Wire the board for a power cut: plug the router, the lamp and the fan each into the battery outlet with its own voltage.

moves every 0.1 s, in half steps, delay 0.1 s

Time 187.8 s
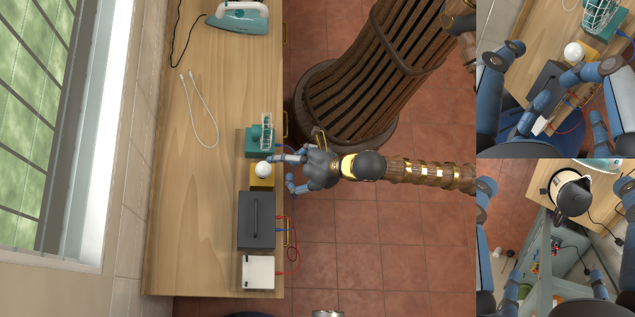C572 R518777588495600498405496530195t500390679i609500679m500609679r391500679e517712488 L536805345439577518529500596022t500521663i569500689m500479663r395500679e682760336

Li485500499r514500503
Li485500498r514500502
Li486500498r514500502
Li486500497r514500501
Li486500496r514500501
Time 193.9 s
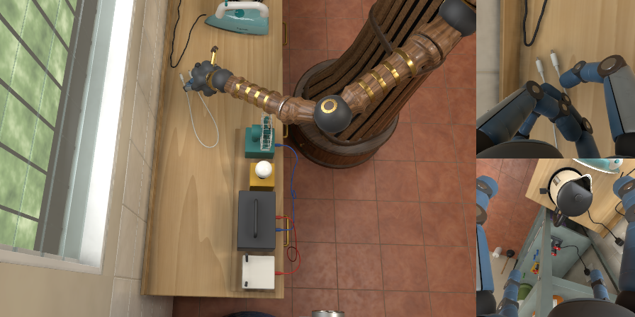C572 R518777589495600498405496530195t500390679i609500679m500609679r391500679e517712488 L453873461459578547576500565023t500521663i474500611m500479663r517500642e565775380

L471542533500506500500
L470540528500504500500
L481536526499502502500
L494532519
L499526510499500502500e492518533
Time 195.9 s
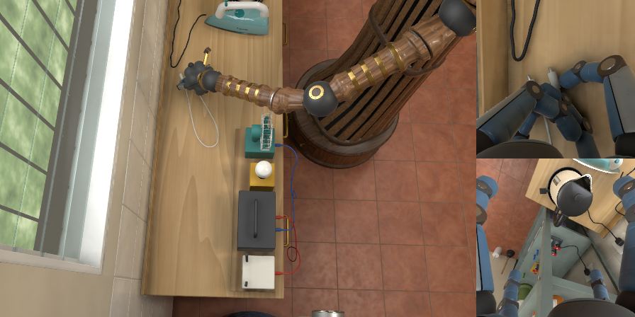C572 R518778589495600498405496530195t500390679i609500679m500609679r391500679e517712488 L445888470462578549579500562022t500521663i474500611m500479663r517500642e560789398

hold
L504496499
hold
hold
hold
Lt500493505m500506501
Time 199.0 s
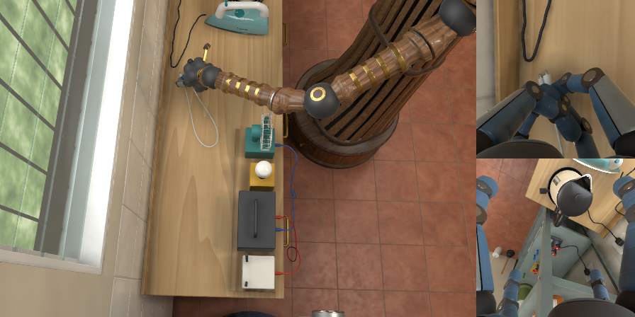C572 R518778589495600498405496530195t500390679i609500679m500609679r391500679e517712488 L446881469462578549579500562004t500500661i474500610m500476665r517499642e560784394

hold
L518490495498496499500
L538482487498492499500
L555476478498490499500e511450445
L569478476497486497500e511442445
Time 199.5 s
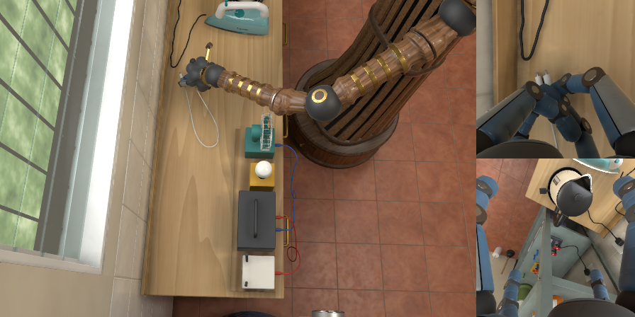C572 R518778589495600498405496530195t500390679i609500679m500609679r391500679e517711488 L449879468460579547577500564004t500500661i474499610m500476665r517499642e561780389

L576480472495484494500e528460439
L579486470497482495500e535484442
L577488468495478494500e540494446
L579492468496478492500e545506449
L582494467496478492500e551516451
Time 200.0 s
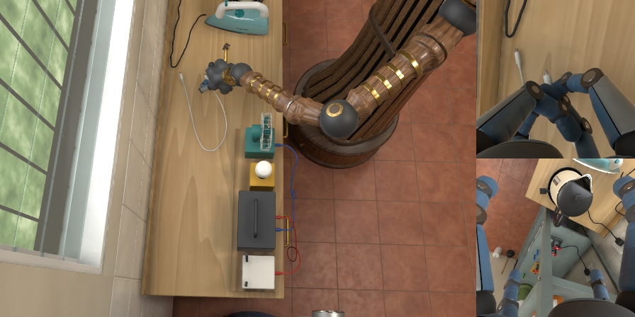C572 R518778589495600498405496530195t500390679i609500679m500609679r391500679e517711488 L469875460456582537565501576004t500500660i474500610m500476665r517499642e570770372

L582496467495476494500e552522456
L579494468495476494500e553522460
L579496468496478492500e551522464
L581496471498480493500e551518466
L580496473497484495500e549516470
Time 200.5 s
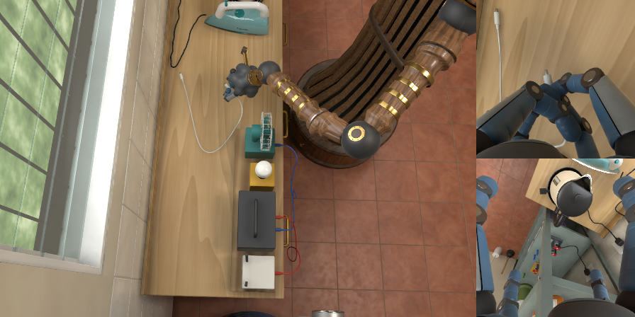C572 R518777589495600498405496530195t500390679i609500679m500609679r391500679e517711488 L490873451453585525547500588004t500499660i474500610m500476666r517499642e585775359

L572496477497488495500e546512473
L562498482e538508479
L548500486499496497500e529502482
L537498489r507501491
L521498494498500499500
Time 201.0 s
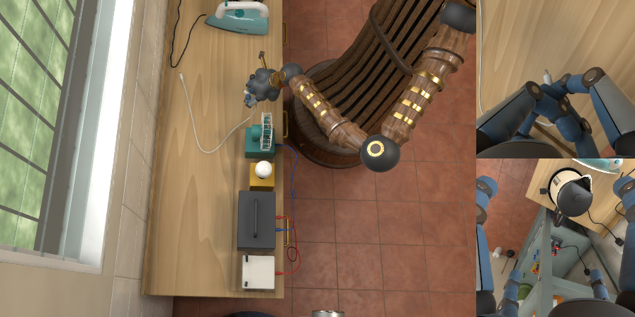C572 R518777589495600498405496530195t500390679i609500679m500609679r391500679e517712488 L508873445453586519538500592003t500499660i474499610m501476666r517499642e598779351

hold
L501500503
hold
hold
hold
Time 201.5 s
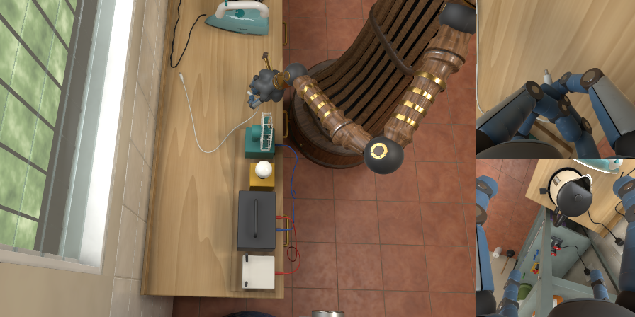C572 R518777589495600498405496530195t500390679i609500679m500609679r391500679e517712488 L511873444454587519538500592004t500500660i474500610m501476666r517499641e600779350

hold
hold
L501500503
hold
hold
hold
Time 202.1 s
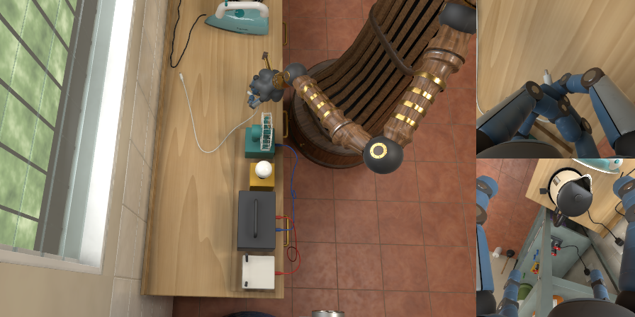C572 R518777589495600498405496530195t500390679i609500679m500609679r391500679e517712488 L511873444454587519538500592003t500499660i474499610m501476666r517499641e600779350

L523494493
L548488486
L567484479e549488471
L579482475e558484468
L584480468e570478463
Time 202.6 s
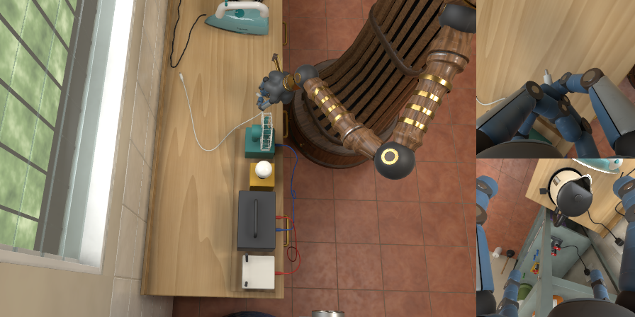C572 R518777589495600498405496530195t500390679i609500679m500609679r391500679e517712488 L521870441453586519538501592004t500499660i474500610m501476666r517499641e607778346

L584480459e579472462
L579478449500498500500e587468463
L573476441502494501500e597466466
L565474433502488501500e601464471
L557472426501482503500e608468477
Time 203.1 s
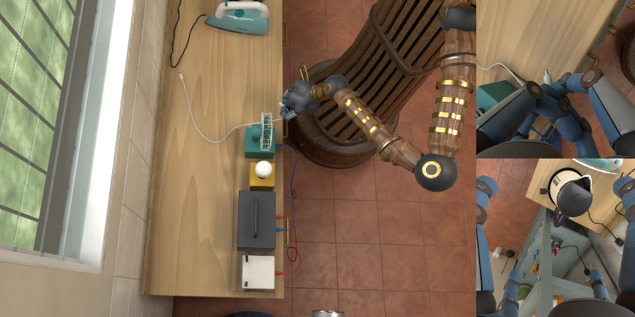C572 R518777589495600498405496530195t500390679i609500679m500609679r391500679e517712488 L543864427452586518535500594003t500499660i474500610m501476666r517499641e632771336

L544472420503478505500e609472486
L537474417503476505500e607474492
L530476413502476507500e603474499
L526478412502474507500e597478505
L525480409500474506500e595486511
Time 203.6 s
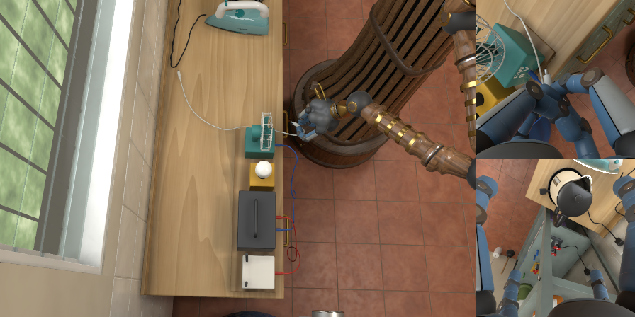C572 R518777588495600498405496530195t500390679i609500679m500609679r391500679e517712488 L554857404444583509514499599003t500499660i474499610m501476666r517499641e663763333

L525484409499472508500e593494517
L522490410499472508500e586502521
L523494409499472508500e580508525
L523500409499474508500e573512527
L522506410498474508500e562520528
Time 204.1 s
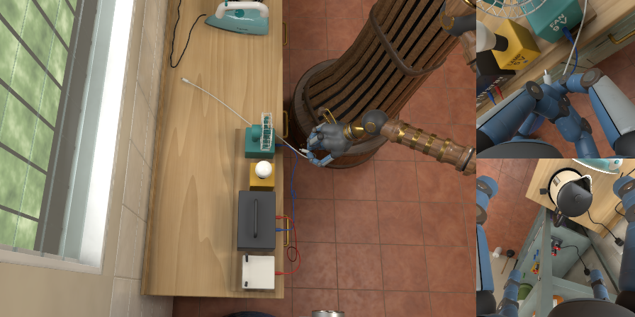C572 R518777588495600498405496530195t500390679i609500679m500609679r391500679e517712488 L560854377438579494488498599003t500499660i474500610m501476666r517499641e689761338

L520514410498476508500e554522528
L514526416498478508500e538534527
L496544434498480506500
L477562461498482506500
L455568496497488503500e465602518
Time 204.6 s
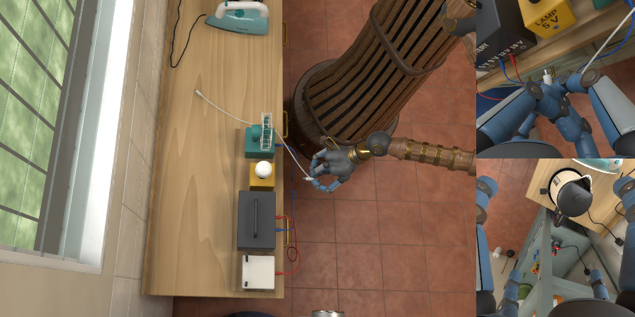C572 R518777588495600498405496530195t500390679i609500679m500609679r391500679e517712488 L562862355436575481469497595003t500499660i474500610m500476666r517499641e701769346

L442564526e442594511
L439550533e437576507
L445538529e440558504
L454524521e448540500
L462514515e458528499
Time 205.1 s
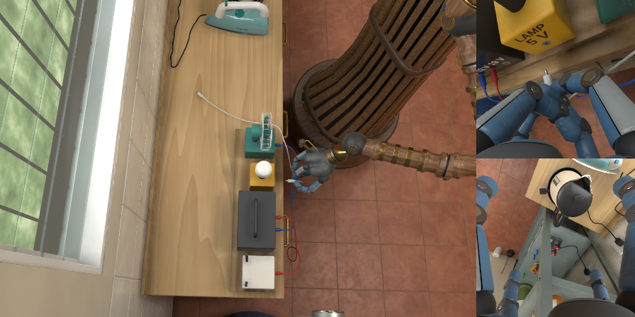C572 R518777588495600498405496530195t500390679i609500679m500609679r391500679e517712488 L547877359436574478465498594003t500499660i474499610m500476666r517498641e689791349

L472504508e467516498
L477500505e474508496
L488498505e482504496
hold
hold
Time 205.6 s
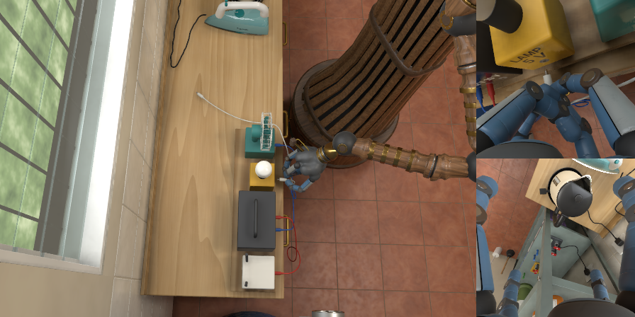C572 R518777588495600498405496530195t500390679i609500679m500609679r391500679e517712488 L541879360436574478465498594003t500499660i474500610m500476666r517499641e681795348

hold
L495496503501498498500e485508502
L488494505500496494500e477514501
L487496507e479518506
L492496506e491520510
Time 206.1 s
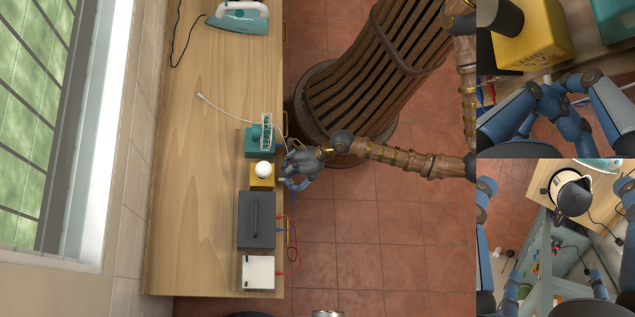C572 R518777588495600498405496530195t500390679i609500679m500609679r391500679e517712488 L539878360439576477464499593003t500499660i474500610m500476666r517499641e679796349

L497496503e496514507
Le495506503
L501498503
hold
hold
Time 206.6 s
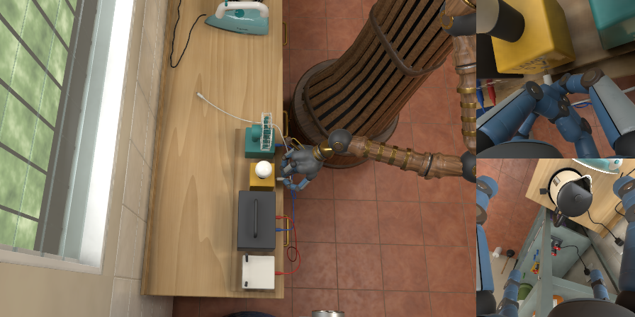C572 R518777588495600498405496530195t500390679i609500679m500609679r391500679e517712488 L538878361439576477463499593003t500499660i474499610m500476666r517499641e679799350

hold
hold
L501496504
hold
L499498502
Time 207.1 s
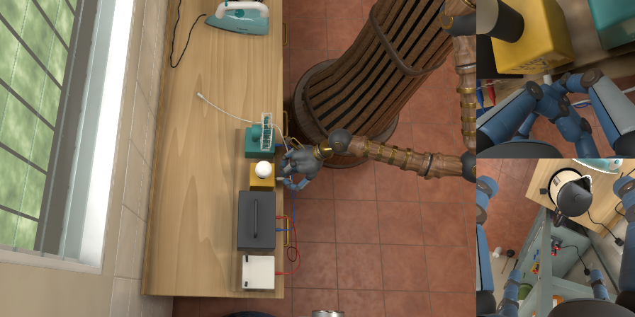C572 R518777588495600498405496530195t500390679i609500679m500609679r391500679e517712488 L538878361439576477463499593003t500499660i474500610m500476666r517499641e679799350

hold
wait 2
L499498504
L497498503
L495498503
L495498503
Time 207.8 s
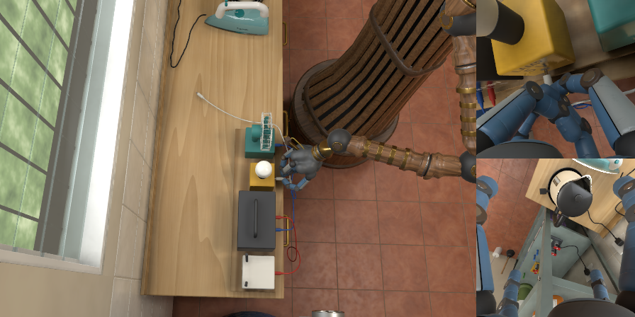C572 R518777588495600498405496530195t500390679i609500679m500609679r391500679e517712488 L537878361439576477463499593003t500499660i474500610m500476666r517499641e678799350

L495498503
hold
L497498503
hold
hold
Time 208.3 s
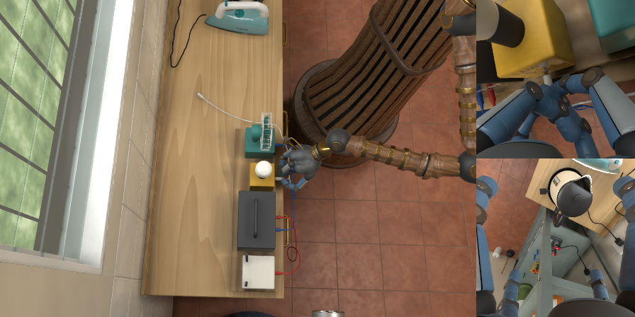C572 R518777588495600498405496530195t500390679i609500679m500609679r391500679e517712488 L537878361439576477463499593003t500498660i474499610m500476666r517498641e677800350

hold
hold
hold
L496498501
L493498502
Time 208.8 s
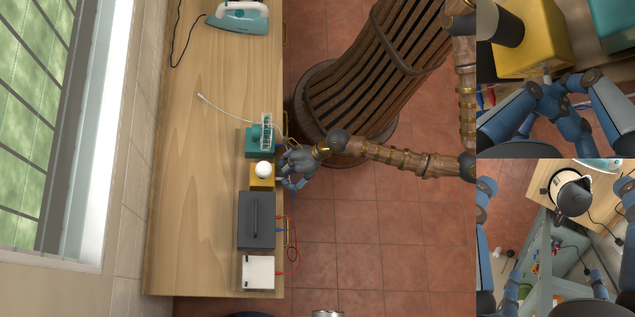C572 R518777588495600498405496530195t500390679i609500679m500609679r391500679e517712488 L536878361439576477463499593003t500499660i474500610m500476666r517499641e677800350

L491498501
L489498501
L489498503
L490500505
hold
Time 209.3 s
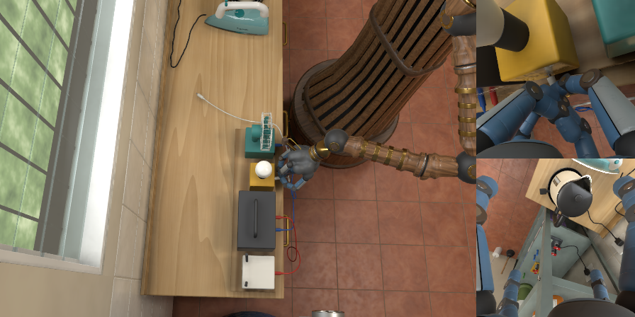C572 R518777588495600498405496530195t500390679i609500679m500609679r391500679e517712488 L535878360439576476463499593000t500497659i474499609m499483660r517498640e675800350

hold
L498500506
hold
hold
hold
L500496506
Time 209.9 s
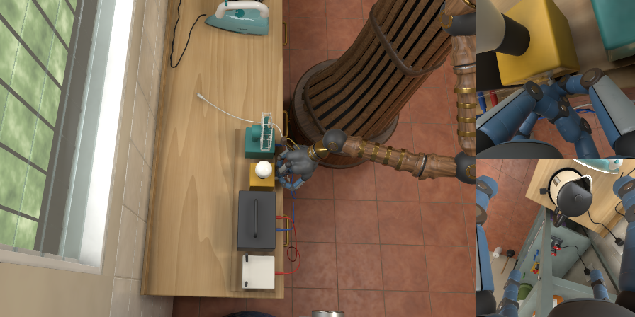C572 R518777588495600498405496530195t500390679i609500679m500609679r391500679e517712488 L534878360439576476463499593000t500498659i474499609m500483660r517498640e674800350

L503490505
L507480504
L512468502e504476487
L518462502494506500500e511468485
L521462500487512500500e517468486
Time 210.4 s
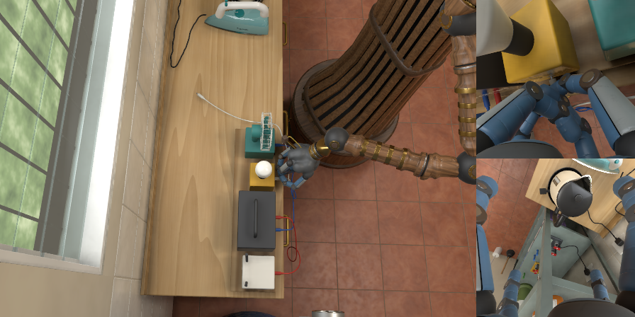C572 R518777588495600498405496530195t500390679i609500679m500609679r391500679e517712488 L535874361439576477463499593000t500498659i474499609m500484660r517498641e676798349

L520466502487516502500e521470488
L518472502484516503500e518470489
L518474504484516503500
L516472501484516503500
L518474502484516503500
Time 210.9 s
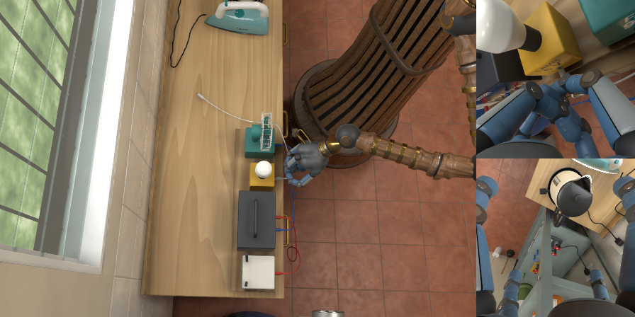C572 R518777588495600498405496530195t500390679i609500679m500609679r391500679e517712488 L540865361434571476476511597000t500498659i474499609m500483661r517498641e682789346

L518474504484516503500
L520472502485516502500
L520472502485518502500
L520474502484518503500e519462491
L519476500484516503500
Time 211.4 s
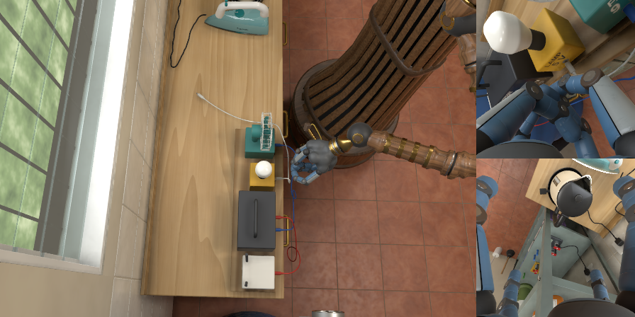C572 R518777588495600498405496530195t500390679i609500679m500609679r391500679e517712488 L545858361429566476491525596000t500498659i474499609m500483661r517498641e689781344

L518476502482516503500
L518476502484516503500
L518476502484516503500
L518476502484516503500
L518478502484518503500
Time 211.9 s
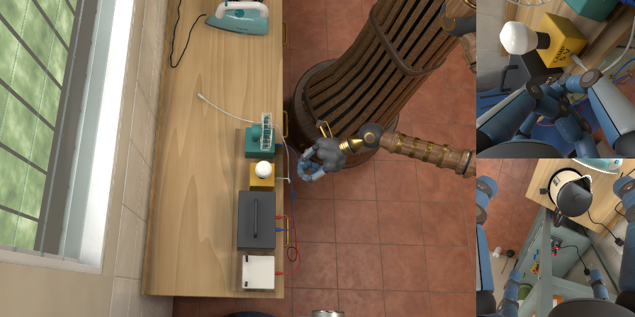C572 R518777588495600498405496530195t500390679i609500679m500609679r391500679e517712488 L550852360424561478505540592000t500498659i474500609m500484661r517498641e696773344

L516480501484518503500
L514482502484516503500
L514484502484516503500e511474499
L514484502482516503500e511474499
L512484502485516502500e512478502
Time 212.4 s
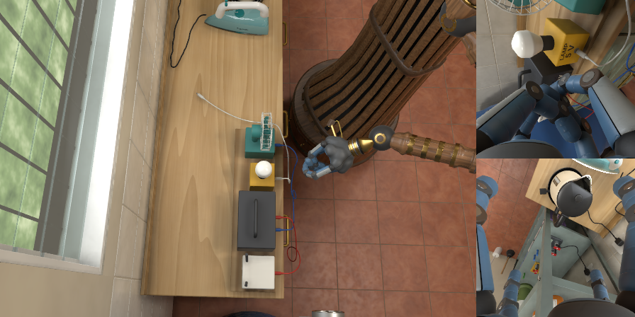C572 R518777588495600498405496530195t500390679i609500679m500609679r391500679e517712488 L554847360419555482518554582000t500498659i474499609m500484661r517498641e702766345

L508490502491510501500e508488501
hold
L501498503
hold
Lt500491492i500501505m501510493r506502493
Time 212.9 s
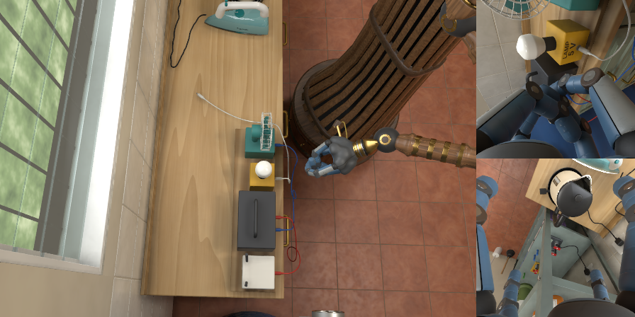C572 R518777588495600498405496530195t500390679i609500679m500609679r391500679e517712488 L555845360417553484523560577000t500498659i474499609m500484661r517498641e704763345

Lt500505503i507501523m501498503r494502508
Lt500541522i545500562m500467520r461502534
Lt500578524i593500575m500443523r405501544
Lt500593511i618500556m500418512r389500525
Lt500567498i597500514m500440500r425500505
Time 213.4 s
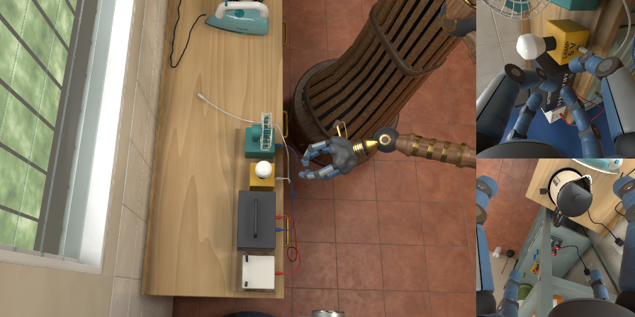C572 R518777588495600498405496530195t500390679i609500679m500609679r391500679e517712488 L555845360417553484523560577097t500558685i532500679m500442684r455500684e704763345

Lt500535493i557500494m500462494r456500492
Lt500513496i525500494
Lm500494498
hold
hold
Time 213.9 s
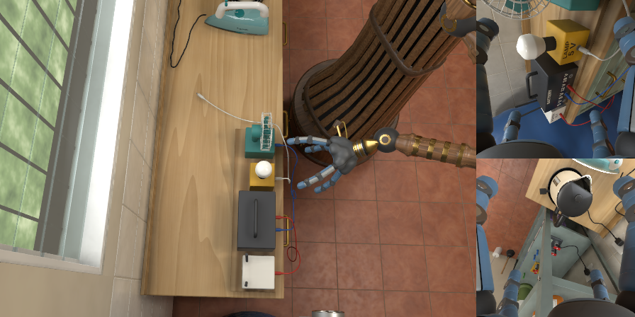C572 R518777588495600498405496530195t500390679i609500679m500609679r391500679e517712488 L555845360417553484523560577195t500611679i609500679m500390679r391500679e704763345

Lt500499500
L499500502494502500500t500491500i495500500m500505500r505500500
L497504501481508500500t500487500i490500500m500511500r510500500
L495506503472512502500t500489500i489500500m500511500r511500500
L495508503470514503500t500492499i490500499m500510499r511500499
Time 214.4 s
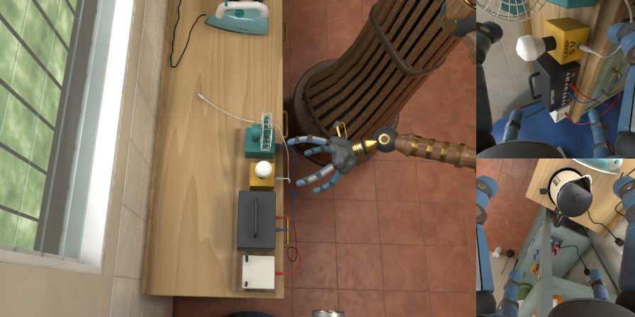C572 R518777588495600498405496530195t500390679i609500679m500609679r391500679e517712488 L554845360416552482526567570181t500600679i601500680m500399679r399500679e704764345

L497508503468514502500t500495499i490500499m500510499r511500499
L497508501468514500500t500496500i490500500m500511500r511500500e492514499
L496508501470514501500t500494500i488500500m500512500r513500500e490510497
L495508503470514503500t500493500i488500500m500512500r513500500e492514499
L495508503470514503500t500492500i489500500m500512500r512500500e495518503
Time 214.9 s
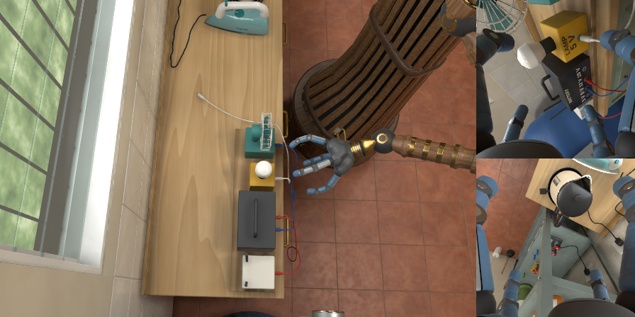C572 R518777588495600498405496530195t500390679i609500679m500609679r391500679e517712488 L553848360413545480533584543154t500590679i584500679m500416679r417500679e703769346

L496508501470514501500t500492500i488500500m500512500r512500500e495518503
L497508501468514500500t500491500i488500500m500512500r512500500e493516502
L497508503468514500500t500491500i488500500m500512500r512500500
L496508501470514503500t500490500i488500500m500512500r512500500
L496510501470514503500t500491500i488500500m500512500r512500500
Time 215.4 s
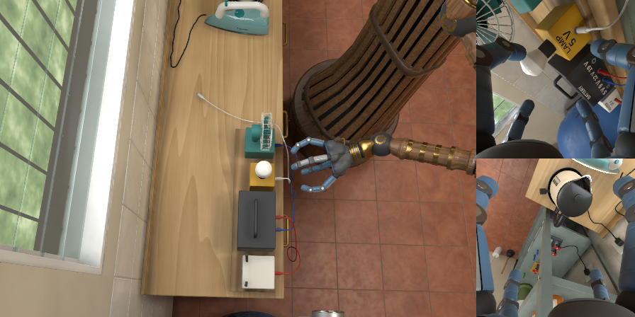C572 R518777588495600498405496530195t500390679i609500679m500609679r391500679e517712488 L551850360410538480536593511122t500576679i566500679m500434679r436500679e702773347

L496508501470514501500t500489500i488500500m500512500r512500500
L496508501470514501500t500488500i488500500m500512500r512500500e490510499
L495508503470514503500t500488500i488500500m500512500r512500500e492512499
L496508501470514503500t500488500i488500500m500512500r512500500e493514502
L496508501468514500500t500488500i487500500m500512500r512500500e493514502
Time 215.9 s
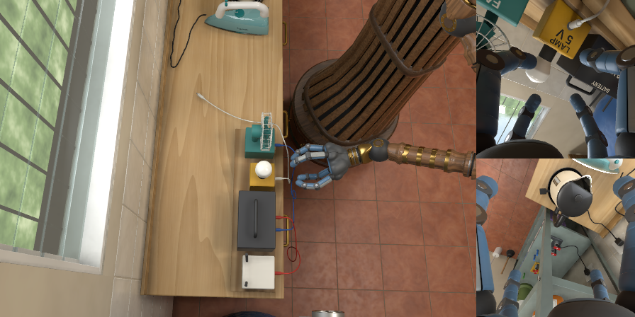C572 R518777588495600498405496530195t500390679i609500679m500609679r391500679e517712488 L549853359406530483533592479085t500558679i548500679m500453679r454500679e702777349

L496508501468512500500t500488500i487500500m500512500r512500500e493514502
L496508501470514503500t500488500i487500500m500512500r512500500e491514501
L496508501470514503500t500488500i494500500m500507500r505500500e490510499
L496508501470514501500t500488500i494500500m500506500r506500500e489506496
L496506501470514501500t500488500i496500500m500504500
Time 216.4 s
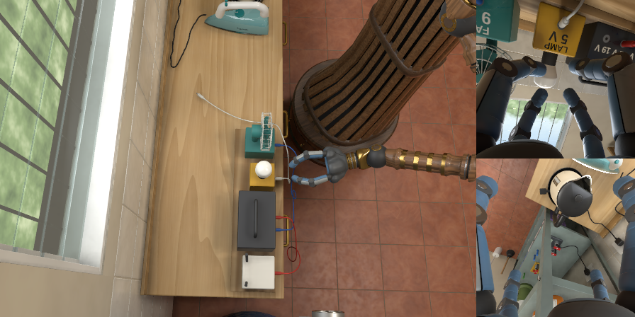C572 R518777588495600498405496530195t500390679i609500679m500609679r391500679e517712488 L548856359404524487528581449050t500538679i532500679m500468679r469500679e700780349

L496506501468514500500t500496498i490500496m500509496r509500496
L496508501468514500500t500499500i498500500m500502500r501500500
L497506501476512503500t500498500i497500499m500502499r502500499
L500502500489506503500t500491497i490500495m500510495r510500495
Lt500500501i502500501m500499501r498500501
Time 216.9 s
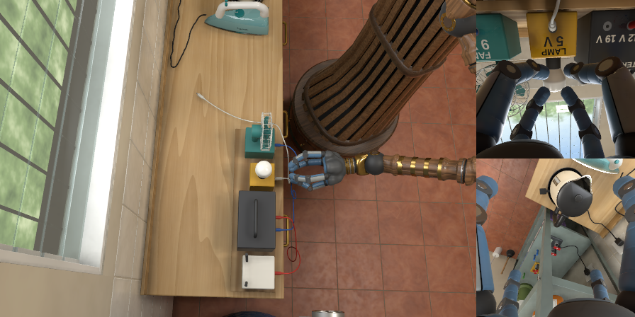C572 R518777588495600498405496530195t500390679i609500679m500609679r391500679e517712488 L546858359402521493519566427035t500529678i525500678m500474678r475500678e697781348

Lt500499500i501500500m500500501r500500501
Lt500502502i507500503m500493503r493500503
L497508503
L488530505497500503500
L479548506496502505500
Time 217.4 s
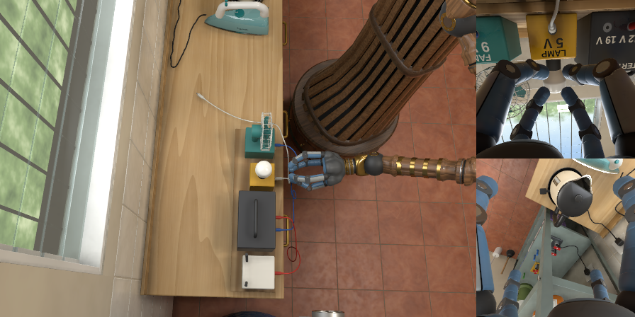C572 R518777588495600498405496530195t500390679i609500679m500609679r391500679e517712488 L546860359402520493519565427035t500528679i527500678m500473678r473500678e696781348

L477552505498502506500
L484548505498500506500
L492538506
L499526504
L501520503
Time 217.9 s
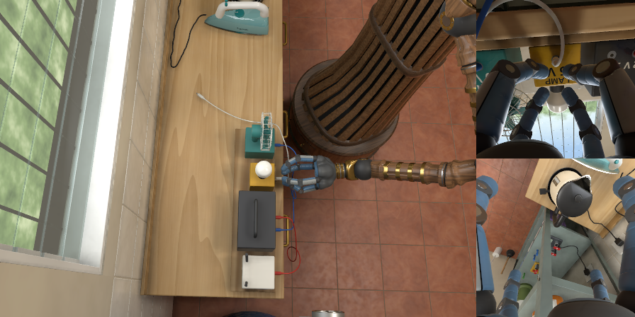C572 R518777588495600498405496530195t500390679i609500679m500609679r391500679e517712488 L541872359401515494515565425036t500528679i527500679m500472679r473500678e688792349

L502518501498500499500
L500518500497502503500
L500518500498502506500
L500516500498500506500
L500512500496500505500
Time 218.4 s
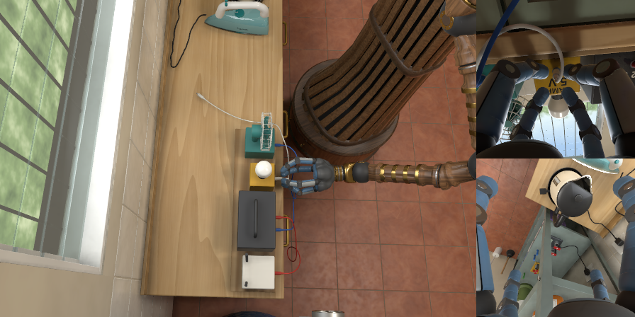C572 R518777588495600498405496530195t500390679i609500679m500609679r391500679e517712488 L541878359401513495512564424036t500528679i527500679m500472679r472500678e684795349

hold
L501500503
hold
hold
L501498503497502501500t500495500i496500500m500505500r504500500
L502498501495504503500
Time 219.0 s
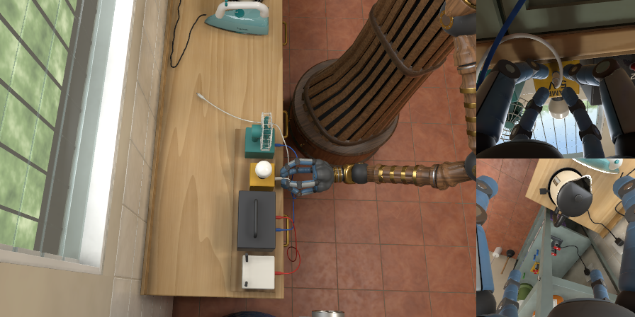C572 R518777588495600498405496530195t500390679i609500679m500609679r391500679e517712488 L541879359401511495511563423036t500527679i527500679m500472679r473500678e682796349

L502498501494504505500t500495500i495500500m500505500r504500500
L501498503492504504500t500495500i495500500m500505500r505500500
L501498503494502505500t500495500i495500500m500505500
L502498501497502503500t500495500i495500500m500505500r505500500
L500498500t500495500i495500500m500505500r505500500
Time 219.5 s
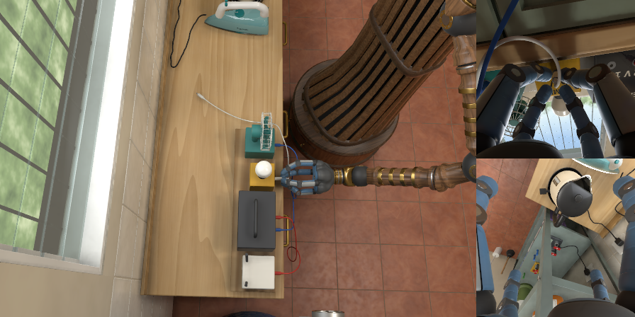C572 R518777588495600498405496530195t500390679i609500679m500609679r391500679e517712488 L541879359400507497506560420019t500519679i520500679m500480679r479500679e680796349

L501496498498500499500t500495500i495500500m500505500r505500500
L498494499t500495500i494500500m500506500r505500500
L498494499t500497500r505500500
Lt500495498i493500497m500507497r507500497
Lt500493496i489500494m500510494r510500494
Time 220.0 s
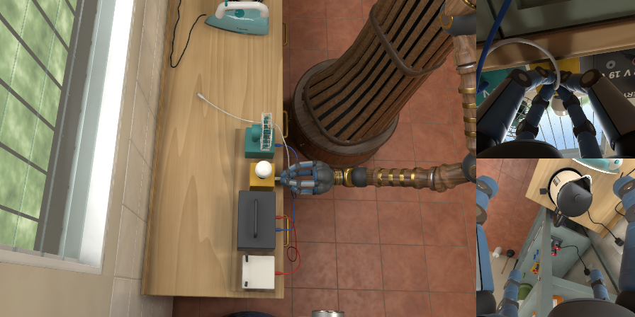C572 R518777588495600498405496530195t500390679i609500679m500609679r391500679e517712488 L541878358400507498506559419006t500512679i514500680m500487680r486500679e680796348

Lt500495497i492500495m500507495r507500496
Lt500495498m500506497r504500498
Lt500497498i495500497m500504498r502500499
L499498502t500496498
L495498503t500497498i496500498r502500499
L491498501i495500498
L489498503t500496498i495500497m500505498r503500499
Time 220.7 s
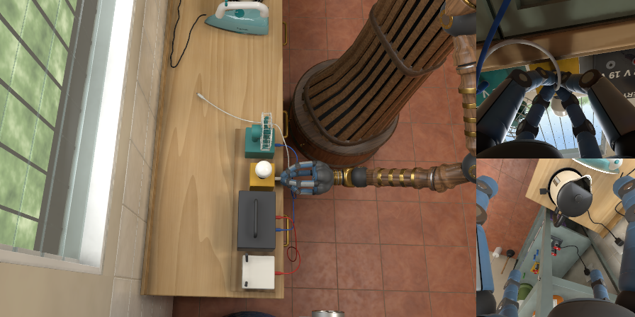C572 R518777588495600498405496530195t500390679i609500679m500609679r391500679e517712488 L541878358400507498506559419003t500511679i512500678m500488678r489500677e679796348

L487498502t500495498i493500497m500506497r504500498
L484498503
L484498503
Lt500496498i495500497m500505498r502500499
Lt500497499i496500498m500504499
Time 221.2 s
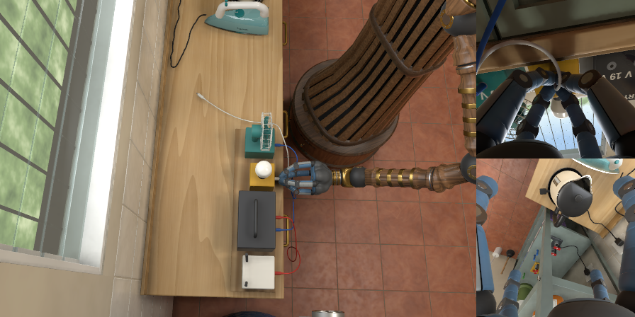C572 R518777588495600498405496530195t500390679i609500679m500609679r391500679e517712488 L539878358400507498506559419002t500511679i512500679m500489678r490500677e678796348

Li497500498m500503499r501500500
Lt500498499m500502499r500500501
Li498500499
hold
L492498504t500499499m500501500r499500500
L499498504
L503498503i499501499
L503498503t500497499i497501499m500503499r501500500
Li496500498m501504498r503500499
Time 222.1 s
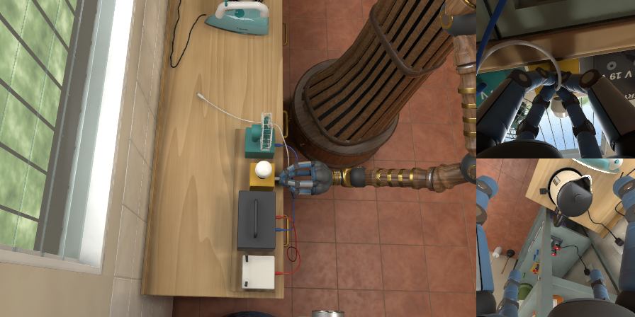C572 R518777588495600498405496530195t500390679i609500679m500609679r391500679e517712488 L540878358400507498506559419004t500511679i513500679m499488679r488500678e678796348

Lt500496498
Lt500497499m501503499r502500499
Lt500498499i498500499m500502499r501500499
Lt500504499i503500499m500497499r495500500
Lt500513501i511500500m500489500r488500501
